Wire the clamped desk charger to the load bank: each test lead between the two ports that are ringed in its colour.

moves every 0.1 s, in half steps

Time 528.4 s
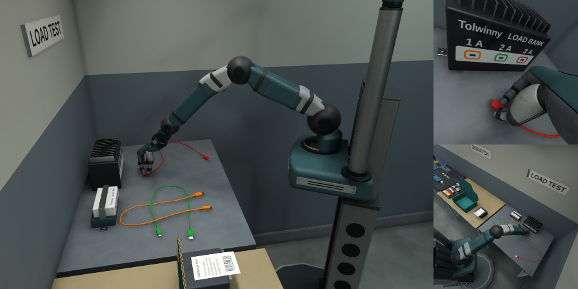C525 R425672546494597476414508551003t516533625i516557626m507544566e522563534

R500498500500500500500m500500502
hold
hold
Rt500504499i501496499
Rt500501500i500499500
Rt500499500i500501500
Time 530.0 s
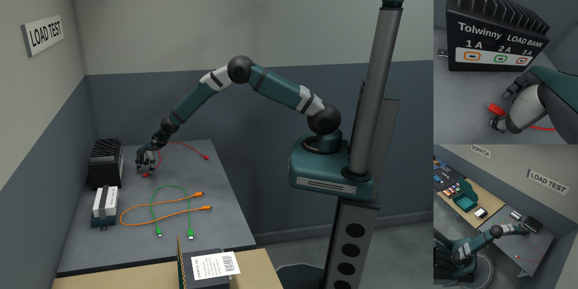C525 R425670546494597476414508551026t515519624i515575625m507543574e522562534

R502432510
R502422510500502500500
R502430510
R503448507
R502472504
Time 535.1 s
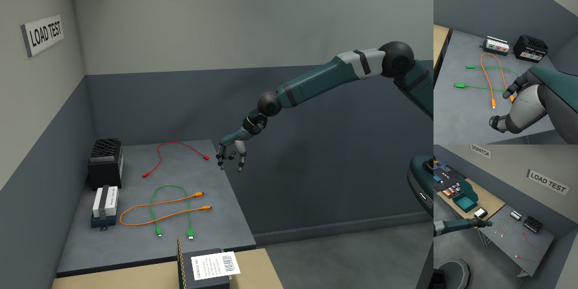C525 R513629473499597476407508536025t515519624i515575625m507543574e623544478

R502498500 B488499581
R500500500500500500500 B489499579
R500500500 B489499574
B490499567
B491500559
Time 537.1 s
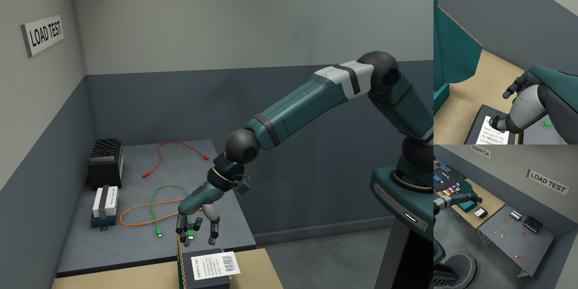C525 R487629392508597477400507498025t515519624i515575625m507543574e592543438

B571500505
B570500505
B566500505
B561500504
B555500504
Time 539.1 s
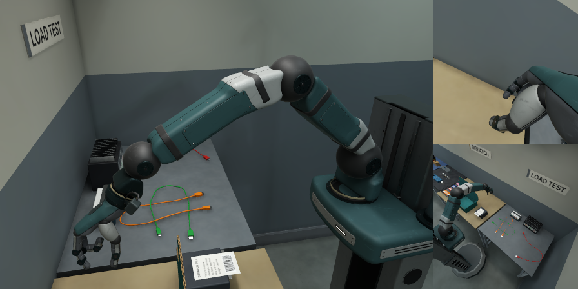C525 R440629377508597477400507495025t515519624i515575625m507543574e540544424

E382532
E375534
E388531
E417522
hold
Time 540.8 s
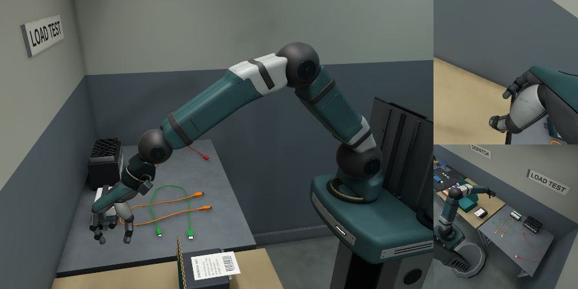C525 R443628398505598479400506503025t515519624i515575625m507543574e545537432

R522494646506516501500
R520496647507516500500
R516498648507516500500
R514500649508516502500
R509500652508516502500
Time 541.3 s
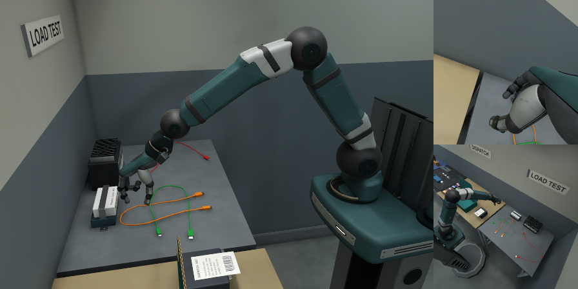C525 R447627435501599484402504518025t515519624i515575625m507543574e552531444

R503504651509516499500
R496508650509516499500
R492512651509516499500
R487514651509516499500
R481518648507516500500
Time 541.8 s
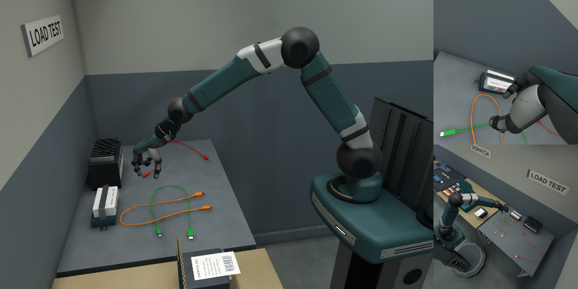C525 R446629472499600491405502532025t515519624i515575625m507543574e550533456

R473522646507516500500
R468526646506514499500
R463528645504514500500
R462528641504514500500
R463532635504514502500
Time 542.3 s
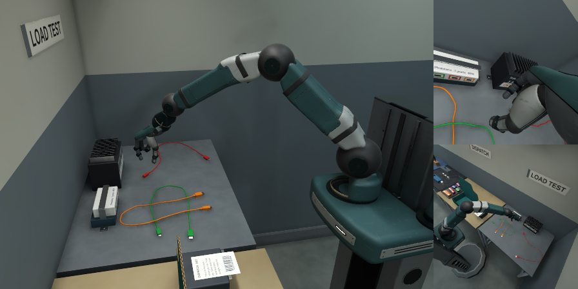C525 R438636509500600495411502545025t515519624i515575625m507543574e539546471

R465536627504512502500
R469544610503510501500
R473550594503510501500
R477556580501508502500
R480558571501506502500
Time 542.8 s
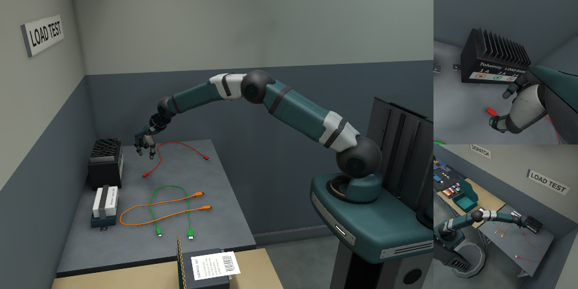C525 R430647536499600497415501553025t515519624i515575625m507543574e530567484

R484552554501504502500
R487538541501504502500
R495520522
hold
R500500500501500502500
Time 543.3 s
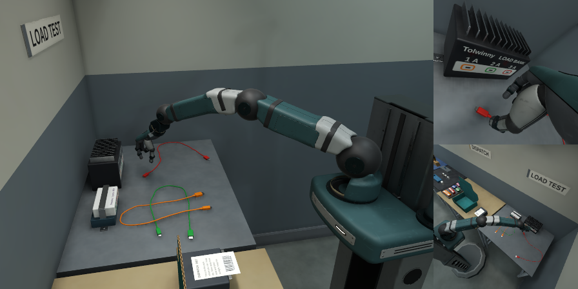C525 R428656545499600497417501555025t515519624i515575625m507543574e527580489

hold
hold
hold
R497500495 B500500499
R498500492500498500500 B500500496
R496500490 B501500492
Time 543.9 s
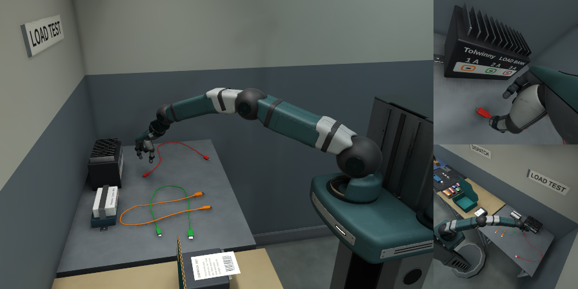C525 R428656544498600498417500555025t515519624i515575625m507543574e527579489

R495500489500498500500 B502500488
R495500484500498500500 B502500486
R492500477500496500500 B502500483
R489498469500496500500 B502500481
R484498462500494500500 B502500479
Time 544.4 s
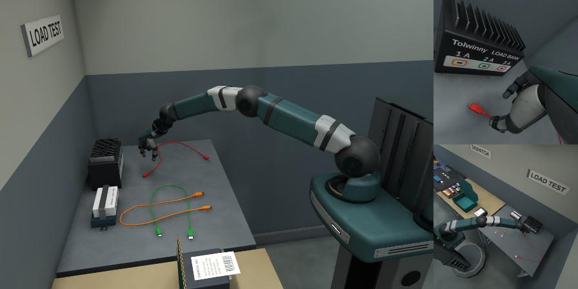C525 R430655549498600498418500558025t515519624i515575625m507543574e528577491

R481500455500492500500 B503500478
R479500451500492500500 B503500477
R476500448500492500500 B503500477
R476500446500492500500 B503500476
R476498445500492500500 B503500477
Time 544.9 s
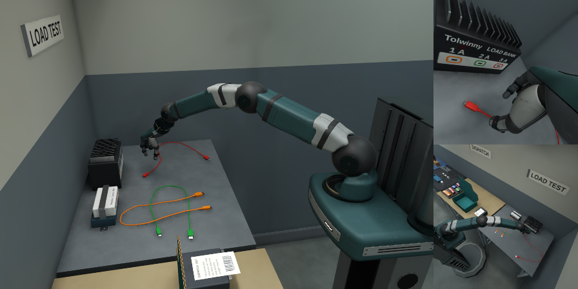C525 R431655551498600498419500558025t515519624i515575625m507543574e528575492

R474500444500492500500 B502500477
R473500444500490500500 B502500479
R475500445500490500500 B502500480
R474500448500492500500 B502500483
R476500451500492500500 B502500485
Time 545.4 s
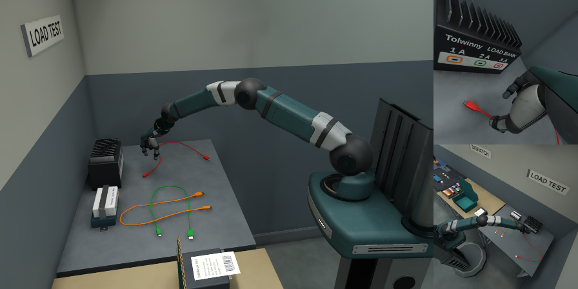C525 R431656551498600498419500558025t515519624i515575625m507543574e527572492

R480500456500494500500 B502500488
R481500460500494500500 B501500491
R483500469500496500500 B501500494
R487500476500496500500
R490500479
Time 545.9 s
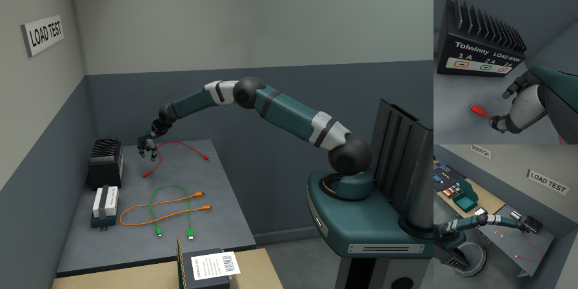C525 R429655547498600498417499556025t515519624i515575625m507543574e526571491

R491500483499498499500
R494498489
hold
hold
hold
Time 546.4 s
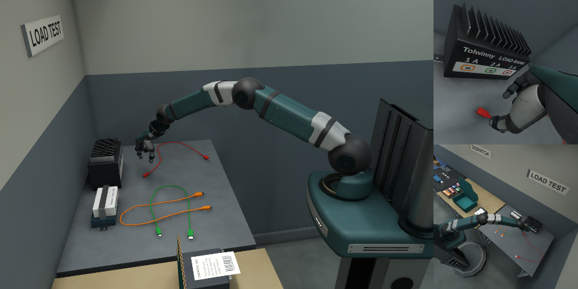C525 R428656545499600497417500555025t515519624i515575625m507543574e525571490

R500520503499502501500t500505500i500496500
R499540504497506503500
R499554507496508504500i500496500
R499552507497508503500t499500500i500499500
R499546504t500503500i500497500m500500499
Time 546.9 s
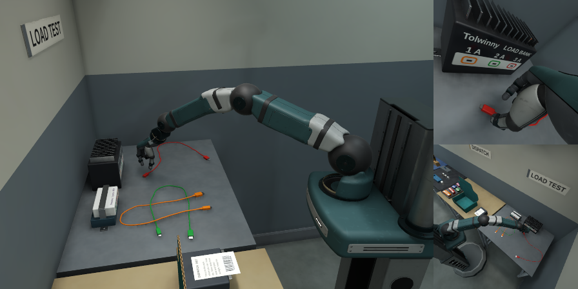C525 R427665546496600495420500559019t516523624i515571625m507543574e523577492

R499540501499502501500t500502500m499500500
R499532501t500504500
R500528500t499500500i500501500m500500501
R500516500t500504499i500497499m500501500
R501508499t500499500i500499500m500500501
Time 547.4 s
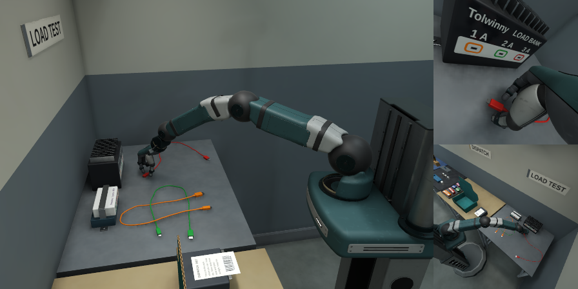C525 R427673546496600494420500560016t515526624i515569625m506543574e522583493

hold
Ri500501501
Rt500504500i500497500
Ri500496500
Rt500505500i500495500
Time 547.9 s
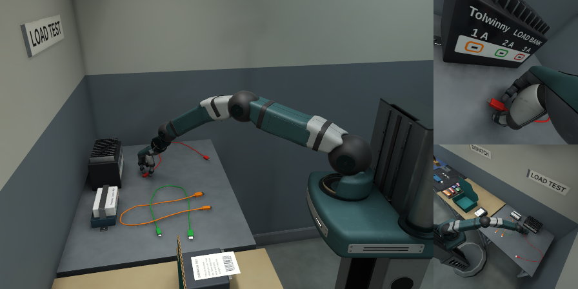C525 R427673546496600495420500560011t515529624i516566625m506543575e522582493

Rt500504500i500496500
Rt500503500i500496500
Rt500504500i500495500
Rt500504500i500495500
Ri500495500
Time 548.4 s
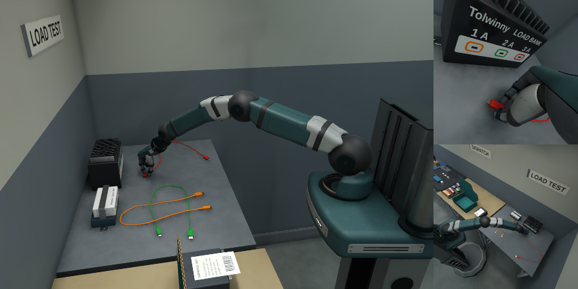C525 R427673546496600495420500560003t515534625i516560626m506543575e522582493

Ri500498500
Rt500503499i501496499m500500499
Rt500505498i501494498m500500497
hold
Rt500507498i501493498m500500497
Ri501494498m500500497
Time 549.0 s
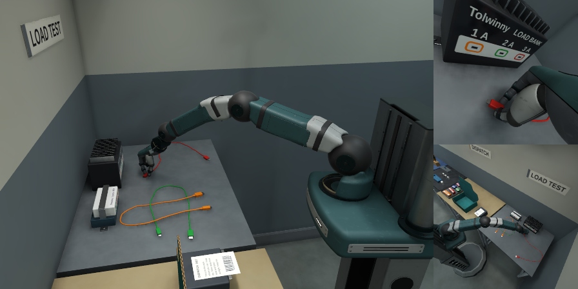C525 R427673546496600495420500560002t515534624i516558625m506543571e522582493

Rm500500497
Rm500500497
R500500500499502501500
R501500501490516507500m500500497
R504502504482532516500
R507502504476544524500
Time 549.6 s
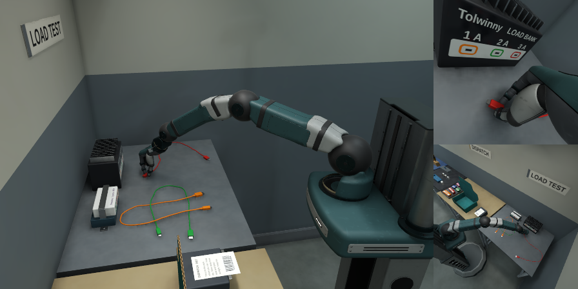C525 R427673546490599489427500569002t515534624i516558625m506544567e523581493

R509502503473550533500
R510504501474552538500
R510506501475550543500
R508506500478544545500
R508506500482538547500
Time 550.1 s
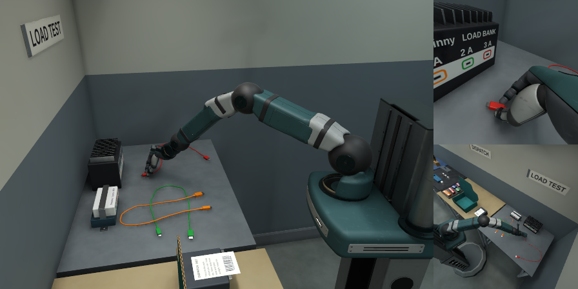C525 R428673546450584480463500593001t515535624i516559625m506544566e525576493

R508508497485530547500
R507508499488524544500t502506499m500501499
R504508499490518538500
R504506499495512531500
R503504500497506520500
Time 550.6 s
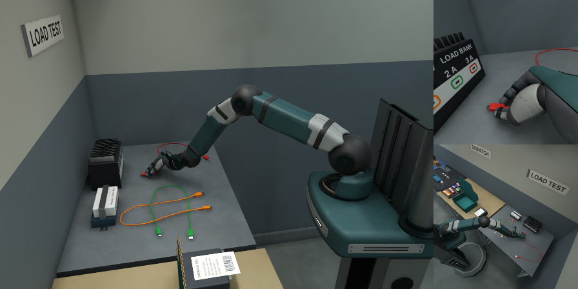C525 R428674546420559486483500599002t515535624i516559625m506545566e524578494

R500502500
hold
hold
R494486506500502503500
R486472511499502507500
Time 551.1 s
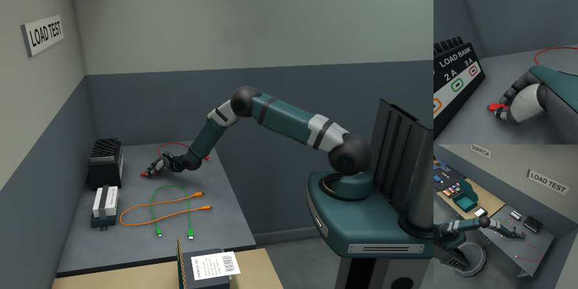C525 R428673546418555487485500599002t515535624i516559625m506545566e524579494

R472472520497504514500t502507498m500500499
R461484529497506523500
R452498546497510531500t501507498
R450506557498510537500
R457514550497508531500
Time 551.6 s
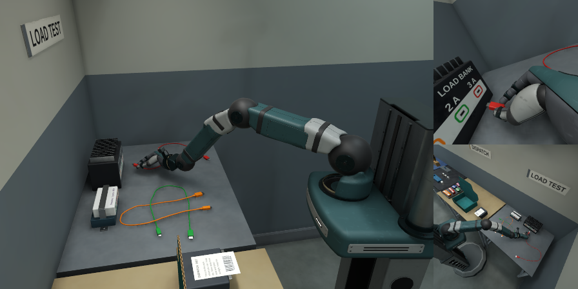C525 R417669555407536491491500600002t516535624i516559625m506545565e522592496

R462516536497504523500
R466516520499502513500
R468516507500500506500
R479510502
R494504500500500500500
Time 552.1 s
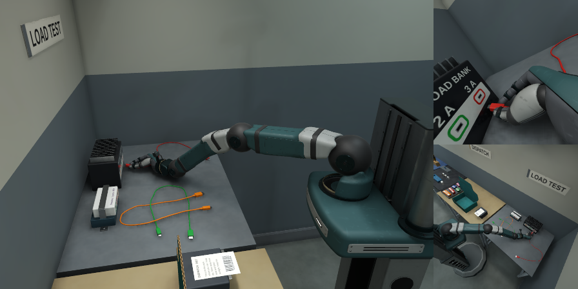C525 R408673560404526492492500600002t516535624i516559625m506545565e522611496

R501500501
hold
hold
R496502499
R493502499
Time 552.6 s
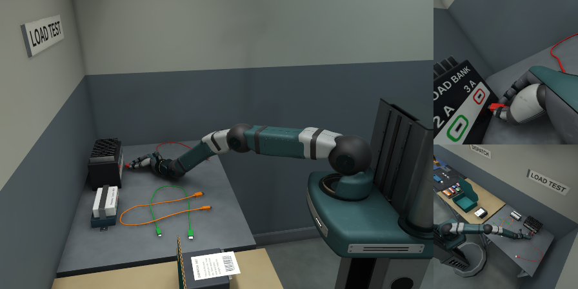C525 R408673560404526492492500600002t516535624i516559625m506545565e522611496

R490504499500500500500
R490502499
R489502497
R487504499500500500500
hold
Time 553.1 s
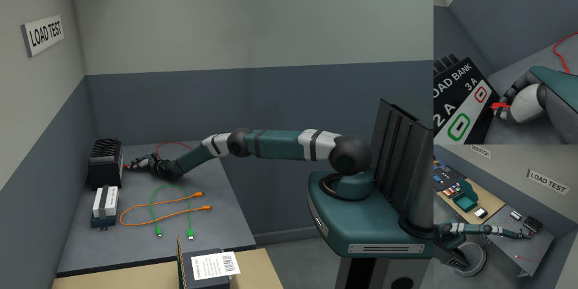C525 R406674560404526492491500600002t516535624i516559625m506545565e522616495

hold
hold
hold
hold
R503494500503500494500
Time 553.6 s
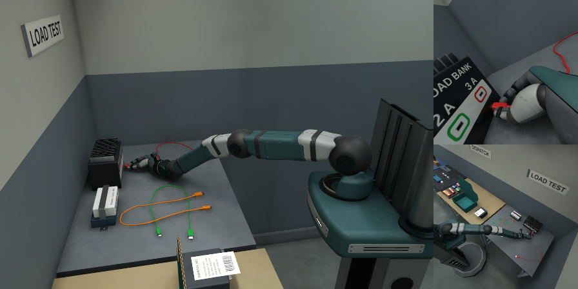C525 R406674560404526492491500600001t516535624i516559625m506545565e522616495

R511488503503500489500t500507498i501492498m500500499
R513480504503498483500i501491498
R509476503503498477500
R501470504501496473500m500500499
R500470503501494473500
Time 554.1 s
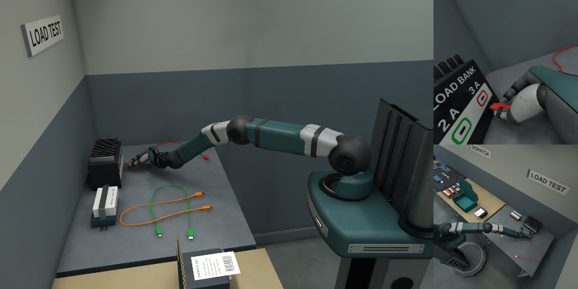C525 R408669560410542490489500599002t515535624i516558626m506545564e521603496

R501472504501494473500
R499474504501494476500
R494476503500494480500
R494482500500496483500
R494490500500496489500
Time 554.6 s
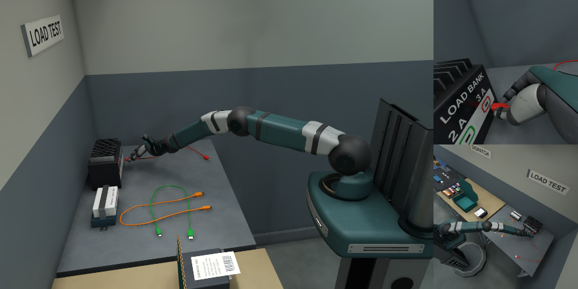C525 R407664561420559486485502599002t515535624i516558626m506545563e522596496

R497496500
R500500500
hold
hold
R497496500503498497500
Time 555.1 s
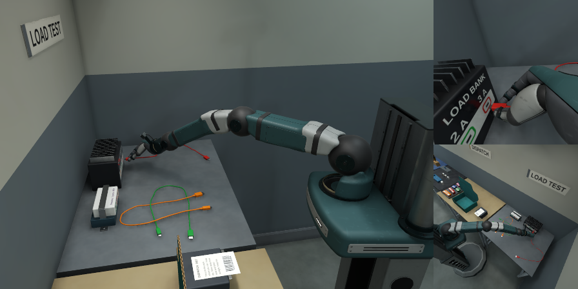C525 R407664561422560486484502599002t515535624i516558626m506545563e522596496

R496492501506496494500
R494492503506496494500
R496494501504496496500
R496498501
R496502501
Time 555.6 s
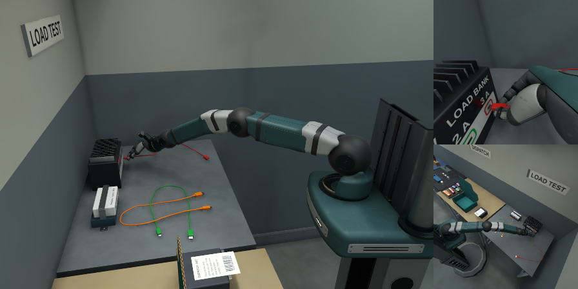C525 R406662561424564486481499598002t515535624i516558626m506545563e522598496

R496506501
R496504501
R496500501500500503500
R496502499499502504500
R499504496497504511500
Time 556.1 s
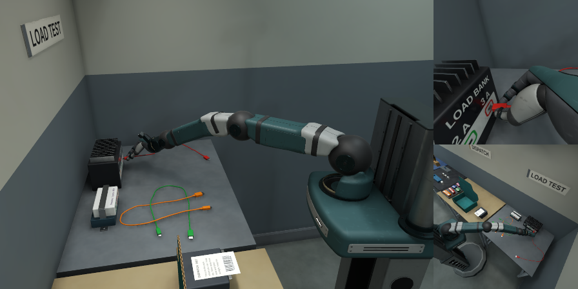C525 R405663562423563486481499598002t514535624i516558626m506545563e521600496

R501504496497506520500
R503504494497508525500t503507498
R503504494495508528500
R501502496495508528500
R501502496496506527500
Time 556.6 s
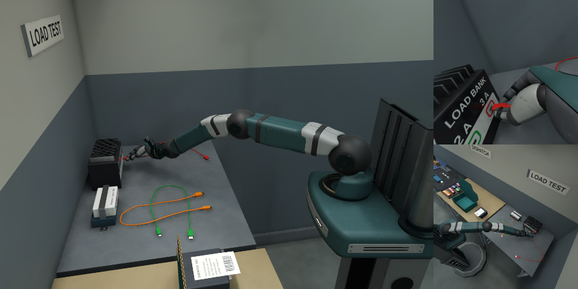C525 R406663561411545489488500599002t515535624i516558626m506545563e521599496

R501502496496504518500
Rt501509498i502491497
R499500499500500503500
hold
hold
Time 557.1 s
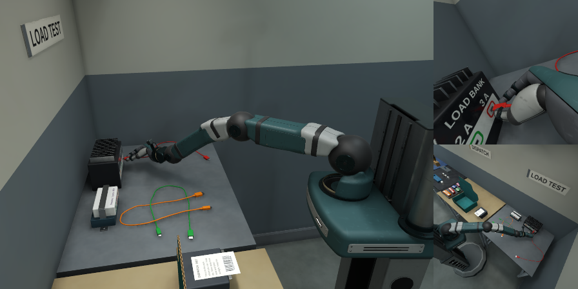C525 R406663561408537491490500599001t514535625i516558626m506545563e521601496

hold
R497498497496500499500t502511496i501489496
R496498499490502499500t502517494i502483493
R494500500486504497500t503520493i503479492
R494500500483504497500t503520493
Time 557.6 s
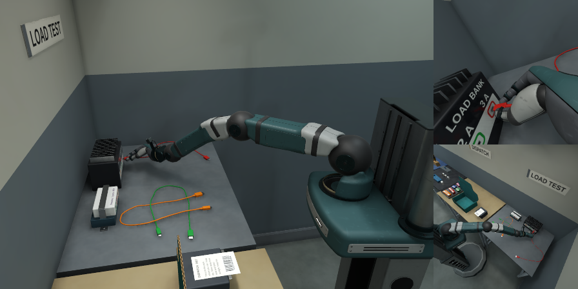C525 R406663561408538490491506599000t514536624i516558625m506545563e521600496

R493500499483504497500
R490498499483504497500
R491500497489502497500
hold
hold
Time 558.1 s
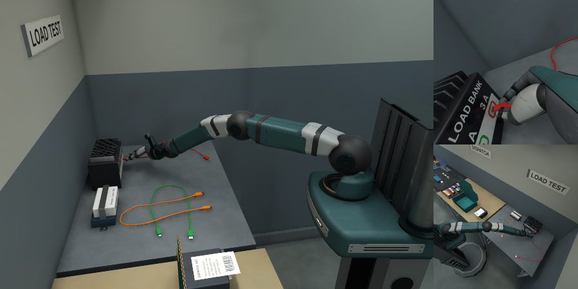C525 R405663561408539488494517598000t512536624i516558626m506545563e521600496

hold
R493498499499500501500t505521492i504478490
R493496499t505522492i504477490
hold
hold
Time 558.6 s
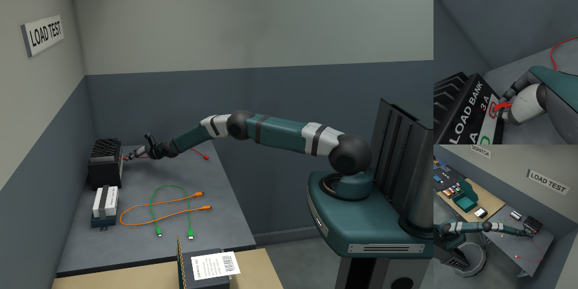C525 R405663561408538488495518598000t511537624i517557626m506545563e521600496

R493502496
R493506496
R493506496
hold
R493498496
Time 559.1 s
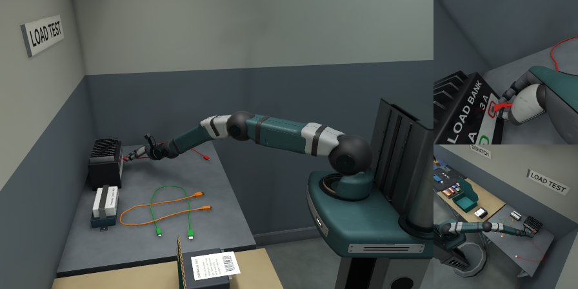C525 R405663561408538488495518598000t511537624i517558626m506545563e521600496

R493494496
R493494496
hold
R493502496
R493506496
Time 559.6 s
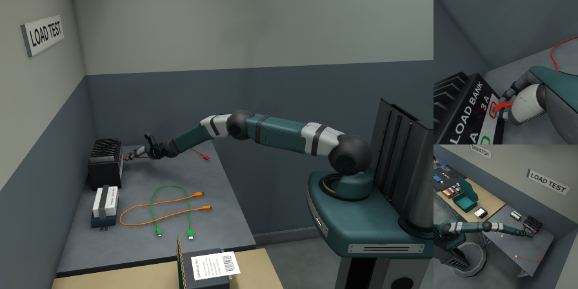C525 R405663561408538488495518598000t510537624i517558626m506545563e521600495

R493506496
hold
R493500496
R493498496
hold
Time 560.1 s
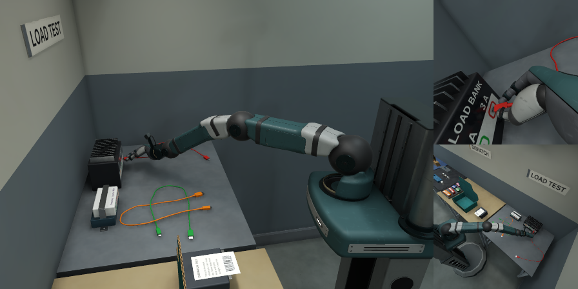C525 R405663561408538488495518598000t510537624i517558626m506545563e521600496

hold
hold
R493496496497500497500t508526489i504472487
R493494496496500496500t508527488i504471486
R491494494494500494500t508528488
